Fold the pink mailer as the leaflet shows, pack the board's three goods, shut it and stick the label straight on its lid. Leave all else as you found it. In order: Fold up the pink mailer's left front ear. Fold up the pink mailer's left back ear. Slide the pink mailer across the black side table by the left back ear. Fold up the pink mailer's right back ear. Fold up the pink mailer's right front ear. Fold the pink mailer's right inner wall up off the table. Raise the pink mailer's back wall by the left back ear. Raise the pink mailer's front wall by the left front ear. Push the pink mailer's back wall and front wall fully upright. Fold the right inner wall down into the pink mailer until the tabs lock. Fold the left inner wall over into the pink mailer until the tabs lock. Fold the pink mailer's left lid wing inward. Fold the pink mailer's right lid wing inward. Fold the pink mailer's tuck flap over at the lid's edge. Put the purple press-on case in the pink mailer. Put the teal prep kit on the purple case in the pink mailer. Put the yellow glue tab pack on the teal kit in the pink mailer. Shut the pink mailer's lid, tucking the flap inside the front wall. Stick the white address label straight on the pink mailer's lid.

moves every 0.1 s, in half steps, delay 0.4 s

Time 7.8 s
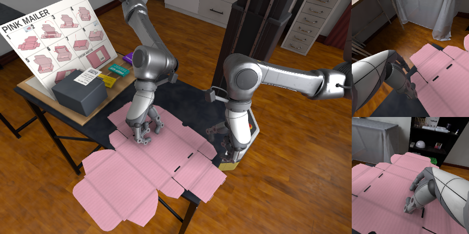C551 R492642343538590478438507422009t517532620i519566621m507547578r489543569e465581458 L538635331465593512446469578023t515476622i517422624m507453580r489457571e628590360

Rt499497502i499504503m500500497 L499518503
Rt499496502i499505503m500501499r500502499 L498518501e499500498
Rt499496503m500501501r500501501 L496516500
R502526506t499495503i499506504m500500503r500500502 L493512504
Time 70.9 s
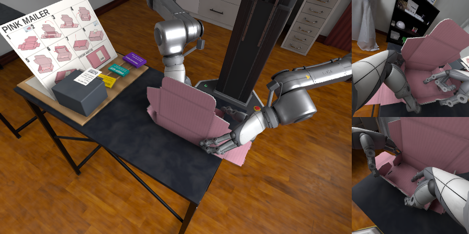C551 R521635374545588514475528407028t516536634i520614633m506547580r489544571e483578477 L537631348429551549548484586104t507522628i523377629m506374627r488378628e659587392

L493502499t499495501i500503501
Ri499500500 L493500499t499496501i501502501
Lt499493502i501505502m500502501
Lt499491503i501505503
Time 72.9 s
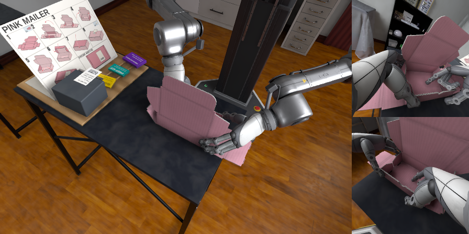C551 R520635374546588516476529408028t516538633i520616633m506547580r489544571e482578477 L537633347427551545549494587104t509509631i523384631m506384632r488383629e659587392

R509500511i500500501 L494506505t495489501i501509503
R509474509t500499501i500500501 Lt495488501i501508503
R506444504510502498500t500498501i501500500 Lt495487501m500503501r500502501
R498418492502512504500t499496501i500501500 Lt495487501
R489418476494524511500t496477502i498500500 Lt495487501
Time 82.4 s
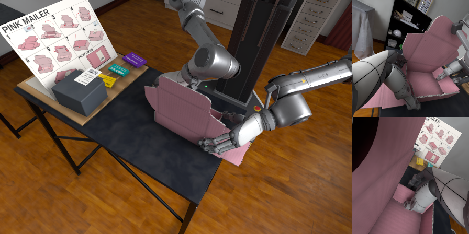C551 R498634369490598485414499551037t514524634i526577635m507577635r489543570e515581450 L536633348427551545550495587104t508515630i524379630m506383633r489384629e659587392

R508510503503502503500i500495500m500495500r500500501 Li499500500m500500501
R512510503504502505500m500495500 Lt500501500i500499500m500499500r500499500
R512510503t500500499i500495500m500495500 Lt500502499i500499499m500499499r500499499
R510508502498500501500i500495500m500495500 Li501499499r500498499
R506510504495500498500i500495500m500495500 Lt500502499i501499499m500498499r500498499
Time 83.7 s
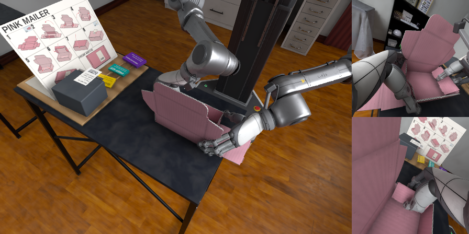C551 R500634369499598482414509550024t514523635i526563636m507562636r490543569e513582453 L536633348427551545550494587104t507522626i525371624m507374628r489375624e659587393

R500500504497500497500t504538486i497485493m499486492r500500497 L501500502i499503502
Rt504536487i497484494m499485493r500500497 Lt500499500i499503502
R501498502t503535487i496483493r500500497
R503500501501502506500t503530489i496486494m498486494r500500497
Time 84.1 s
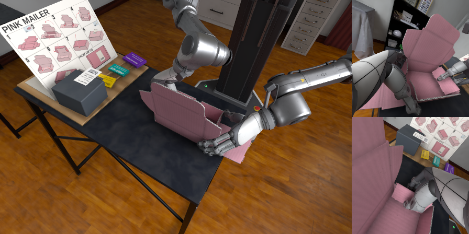C551 R499635369509596474414521547017t515527634i526560635m507560634r490544568e510585458 L536633348427552545550495587104t507523626i526372625m507375628r489374624e659588393

R504502500507504519500t502528491i497488495m498488495r500501497 Li500501501
R507502501509506529500t502526492i499489496m499490496r500501497
R507506501511506533500t502525492i499490496m500491496
R505510502509508533500t501524493i498490496m500491496r499501498
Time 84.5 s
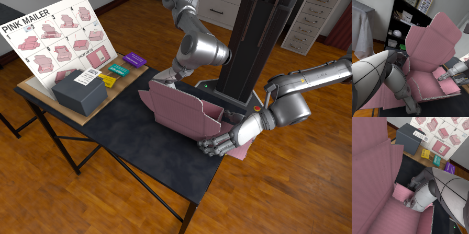C551 R499635369508596474414520547015t515528634i525559635m507559634r490544564e510585458 L536633348427552545550495587104t507522626i525374626m507375628r489374624e659588393

R503512501509508533500t501522494
R501516502508510532500t500521494i498491496m500492496r499502499
R503520503508510532500t500520494m499494497e543480460 Li501502501
R505522502507510530500t502521494i498492498m499493497r500500501e543474458 Li502503501
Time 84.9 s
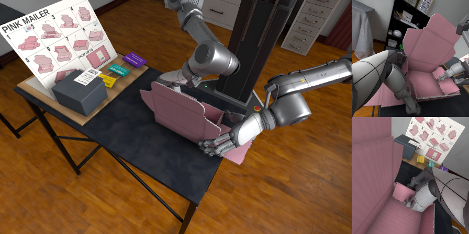C551 R500635369486597481414498552014t515529634i526559635m507558634r489545561e516583452 L536633348427552545550495587104t507522626i524374627m507375628r489374624e659588393

R505524502507508525500t501518495e544472458
R503526501504508518500t501518495e541478466 L497496503498502501500i503503501
Rt502519494 Li504503502
R502526504497504508500t502520494 L496496502
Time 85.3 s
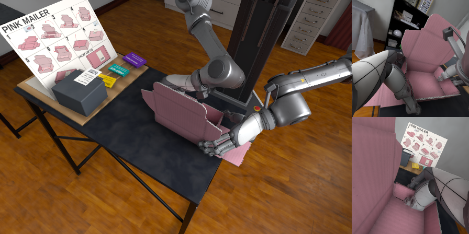C551 R499635370466593489420477555006t516533633i525555634m506555633r489547559e522579445 L536633348427552545549494587104t507522626i523374626m507375628r489374624e659587393

Rt502520494 Li505503502
Rt502520494 Li505504502
R502530504t502519494 Li505504502
R502534504498506510500t502519494 Li505504502
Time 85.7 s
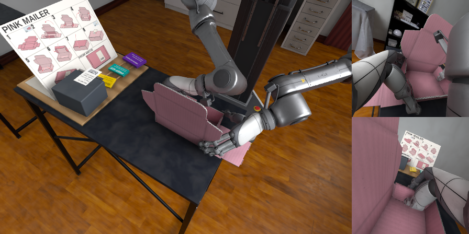C551 R499635370461592493422471555006t516532634i524554634m506554633r489548561e524576442 L536633348427552545550494587104t507522626i523374626m507375628r489374624e659587392

R502538504t502519494
Rt502519494e537492485 Li505504502
Rt502519494 Li505505502
Rt502519494
Rt502519494 Li506505502
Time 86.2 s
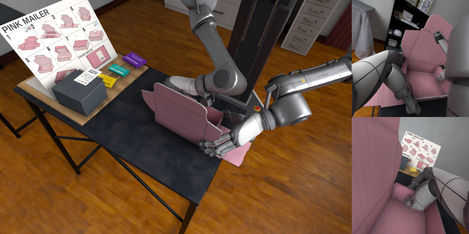C551 R499635370460592494422470555006t516532634i524554634m506554633r489548561e525575441 L536633348427552545550494587104t507522626i524374627m507375628r489374624e659587392

R503538503498506510500t502519494
R505538502500506513500t502519494
R505538502498508514500t502519494e560488477
Rt502519494
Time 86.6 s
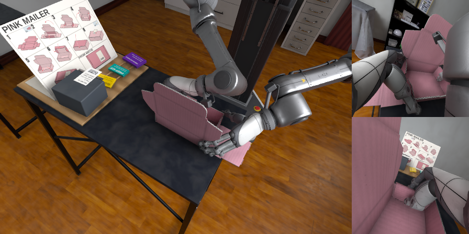C551 R499635370461592495422470554006t516532634i524554634m506554633r488548561e524574440 L536633348427552545549494587104t507522626i524375627m507375628r489374624e659587392

R503538503t502519494
R497502499500500500500t502519494 L497502499500500500500i505506503
Rt502519494
Rt502520495i499491497m500491497
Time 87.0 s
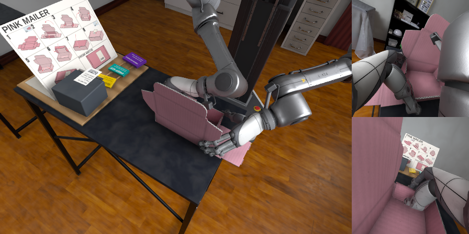C551 R499635369458591497423466554006t516532634i524554634m506554633r488549562e526573438 L536633348427552545549494587104t507522626i525374627m507375628r489374624e658587392

Rt502519494m500492497
R504502505t502519494 Li500501501
Rt502519493m499491495
Rt502519494 Li499501500
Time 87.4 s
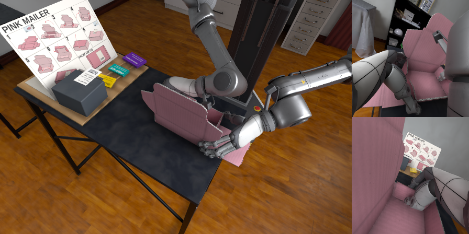C551 R498635369461592498421468553006t516534633i524556635m506555634r489548560e524573439 L536634347427551545549493587104t507522626i529378628m507375628r489374624e659587392

R502504504494502501500t502516495i498493497m498492496 Lt500497501i498501500m500504502r500502502
R507506506487502500500t502514496i498494497m498494497e489502505 L498498505t501495503i498500500m500505504r500504503
R508508507485502500500t502513497i498495498e485504505 Lt500498501i498499500m499500500r500505503
R508510507t502511497m500495497 Lt500497501i499502501m500499499r500504503
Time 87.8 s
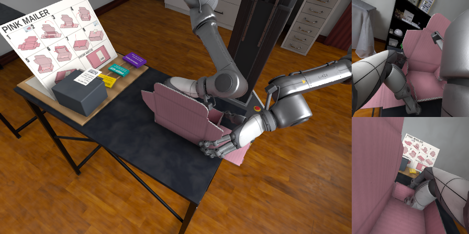C551 R499635369459591497423467554005t516534634i526555635m508555635r489548560e525573439 L537633347427551545549493587104t507522626i528376628m507375628r489374624e659587393

R507514506t501510497i499495498m500495498 Lt500493502i499505502m500500499
R505518506498502505500t501510497i499496498 Lt499493502i500505502m500501500
R505524506499504507500t501509497m499496498e525496488 Lt499493502i500505502m500502501r500502501
R505530506500504509500t501509498e535492484 Lt499493502m500502501
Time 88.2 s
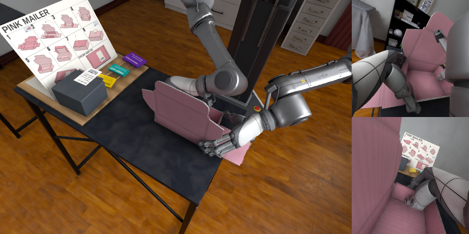C551 R499634369459591492423471556006t516534634i525556635m507555635r489547560e521573440 L536633348427552545549494587104t508521627i525375628m506377630r489379627e659587392

R505532506t501509498 Lt499494502i501505503r500502501
Rt501510498 Lt498495502i501506503
R504530509494502505500t501510498 Lt498495501m500501500
R504530509t501510498 Lt498494501i502506502
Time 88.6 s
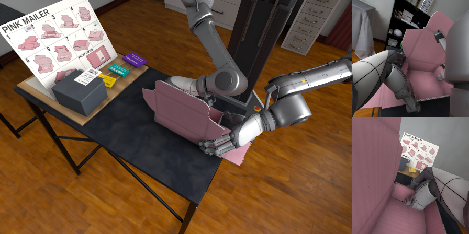C551 R499635369458590494424468557007t516533634i525555635m507555635r489548560e523572438 L536633348427552545549494587104t508518628i525377628m506378630r489381629e659587392

Rt501510497 Lt497494501
Rt501510497 Lt497495501
R504530509 Lt497496501m500501500
R502530510 Lt496496501r500501500
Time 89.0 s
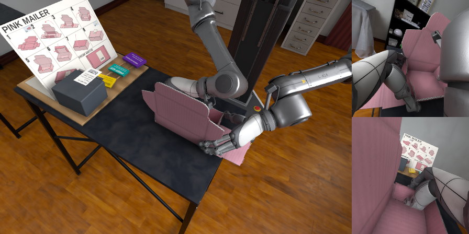C551 R499635369457590496424467556007t516532634i525555635m506555635r488548560e523571438 L537634348427551545549493587104t508517628i524377629m506379630r489382629e659587392

R499532512e512506501 Lt496496501i502506503
R498532514e505504502 Lt496495501
R496532515e507508506 Lt496495501i503504502
Re516512506 Lt496495501i503505502m500501501r500501501
Lt495495500
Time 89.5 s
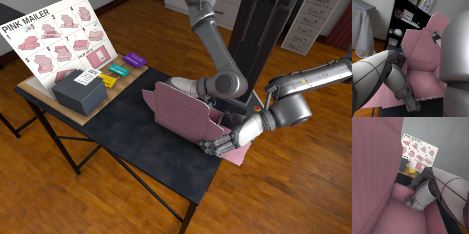C551 R499635369458590496424467556007t516532634i525555635m506555634r488548560e523571437 L537633348427551546549493587104t508517629i524378629m506380630r489382629e659587392

Lt495496500
Lt495496501m500501501r500503501
Lt494497500
Lt494496500
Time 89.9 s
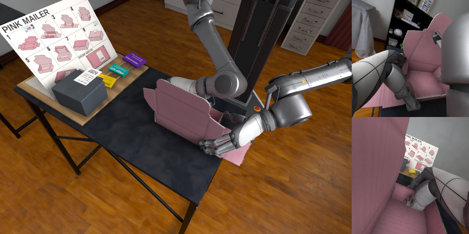C551 R498635369458590496424467556007t515531634i525555634m506554634r489547559e521570437 L537633347427551545549493587104t508515629i526380630m506380630r489383629e659587392

R498534514493502508500 Lt495496500m500502500r500503501
R496536515e516510501 Lt495497500
R494540516493502508500e515506500 Lt495497500
R494540516493502508500t501511498i500498500e517510503 Lt494497501i501504502
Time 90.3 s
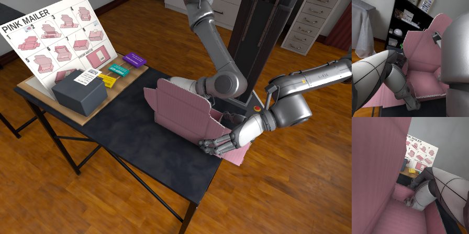C551 R498635369458590496424467556007t515531634i525555634m506554634r489547559e521570437 L537633347427551545549493587104t508514630i526380630m506381631r489383630e659587392

R493540514t501511498e524514504 Lt495497501r500503501
Rt501511498e523518507 Lt495497500m500501501
Rt501512497 Lt496498500i501502501
Rt501512497 Lt497499499i500501500r500502500
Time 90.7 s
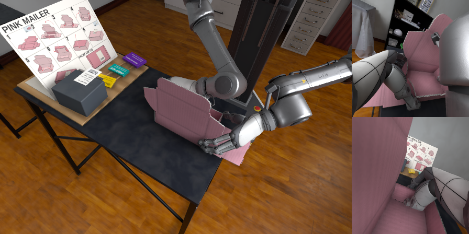C551 R498635370457590496424466556008t515530634i525554634m506554634r489547559e521568436 L537633348427551545549493587104t508514630i526381630m506381631r489384630e659587392

R493540514t502518495i499495498m500495498r500499502 Lt498501499i499501500m500499500
R491540515t503528490i497491495m499491495 Lt498501499i499501500r500501500
R488540517t504533487i497488494m499488493 Lt498500500i500502501
R486540517t504533487 Lt500497501i499503501m500501500
R486538517t504533488i497489495r501500501 Lt500496501
R486538517t504533487 Lt499497501
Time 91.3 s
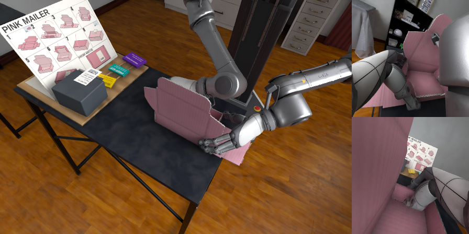C551 R498635370457590496424466556007t515531634i525553635m507553634r488547559e521569436 L537633348427551545549494587104t508515629i525380630m506381632r489384630e658587392

Rt504533487r500500501 Lt499499500i500502501
Rt504534487 Lt499500500
Rt504534488 Lt499501500i500501501
Rt504534488 Lt499501500
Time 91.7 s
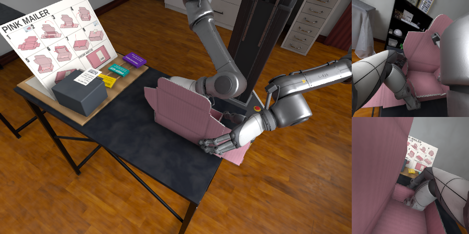C551 R498635370457590496424466556005t515531634i526552634m505552633r489547559e520569437 L537633348427551545549494587104t509513630i525381630m506381632r489384630e659587392

Rt504534487 Lt499501500m500499500
R488540517493504510500t504536486i496489494m500489493
R490540516495504513500t504536486 Lt500501499i500501500
R490540516494504516500t504536486e544510495
R491542515492506517500t504536485i498488494e548508494 Lt500502499r500495497
R491542515493506519500t504536485e559510495
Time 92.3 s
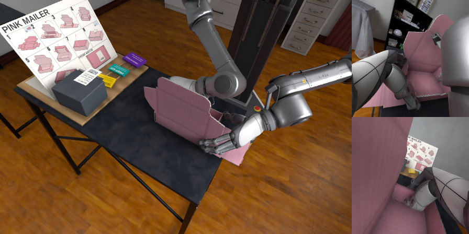C551 R498635370457590496424466556005t515531634i525552634m505552633r489547559e520569437 L537633348427551545549494587104t508515630i525380631m506380632r489385630e659587392

Rt504537485e557516500 Li501503502m500501500
Rt504537486
R490544518t504537486 Li501504502m500502500
R496502500500500500500t504537486 Li501505502
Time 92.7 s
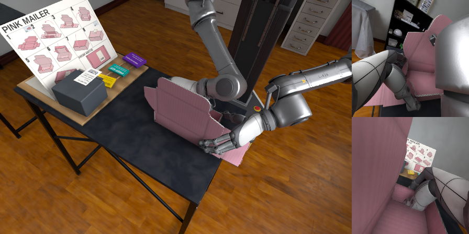C551 R498635370452588498427462557005t515530634i520551633m508551633r488547559e524567434 L537633348427551545549494587104t508517629i524379630m506379631r489382629e658587392

Rt504537486
Rt504536486 Li500505502
R504500509t504536486 L503496505
Rt504535486
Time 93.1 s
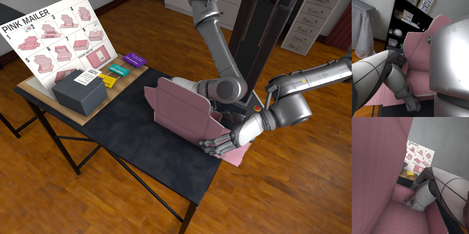C551 R498635370451587499427460556006t515530634i519551633m508552633r488547560e524566434 L537633348427551545549493587104t508517629i525378630m506380631r489380627e658587392

R502508508t504535486 Lm500499500
R496524515493502508500t504535486e519508502
R495540522490502511500t504536486e522512505 Li500502500
R496544524492504512500t504536486e547518501
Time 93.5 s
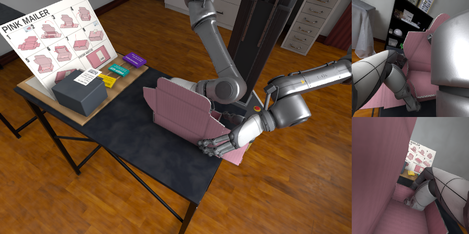C551 R497635369452588499427461556005t515531634i519552634m508553634r489547560e523567434 L536633347427551545549494587104t508517629i525381631m506381631r489380627e659587392

R496546520497506512500t504536486e569520501 Li499501500
R496546520t504536486e563524504
R496502502499500498500t504536485
Rt504536485
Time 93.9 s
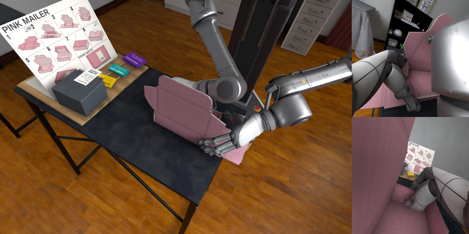C551 R497634369449586497428459557006t515531634i520552634m508552633r488547560e524565433 L537633348427551545549494587104t508517629i526382631m506380631r489380627e659586392

R493498503493500508500t504535486
R502500508t504535486
Rt504536486 Li500500501
R501500506495500504500t502522494i502491496m498492496
